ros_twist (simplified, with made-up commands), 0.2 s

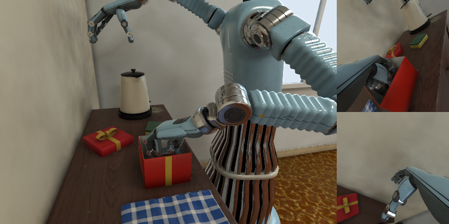R 558 89 1107, 0 0 -100, 100 0 0, 108, tips 16 23 126, 25 155 127, 7 155 127, -11 156 122, -28 156 103. L 363 348 797, 0 -1 -100, -90 44 0, 48, tips 16 -56 128, 26 -121 127, 7 -120 127, -10 -65 58, -22 -63 51. Camera 359 820 1112, 0 -93 -36, -100 0 0

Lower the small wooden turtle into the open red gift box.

right_twist: {linear: {x: 0.001, y: -0.002, z: -0.001}, angular: {x: 0.00, y: 0.00, z: 0.00}}
right_gripper: {position: 0.108}
right_thumb: {thumb_x: 0.000, thumb_y: 0.000, thumb_z: 0.000}
right_index: {index_x: 0.000, index_y: 0.000, index_z: 0.000}
right_middle: {middle_x: 0.000, middle_y: 0.000, middle_z: 0.000}
right_ring: {ring_x: 0.000, ring_y: 0.000, ring_z: 0.000}
right_little: {little_x: 0.000, little_y: 0.000, little_z: 0.000}
left_twist: {linear: {x: 0.003, y: -0.004, z: -0.068}, angular: {x: 0.00, y: 0.00, z: 0.00}}
left_gripper: {position: 0.033}
left_thumb: {thumb_x: 0.000, thumb_y: 0.000, thumb_z: 0.000}
left_index: {index_x: 0.000, index_y: 0.000, index_z: 0.000}
left_middle: {middle_x: 0.000, middle_y: 0.000, middle_z: 0.000}
left_ring: {ring_x: 0.000, ring_y: 0.000, ring_z: 0.000}
left_little: {little_x: 0.000, little_y: 0.000, little_z: 0.000}
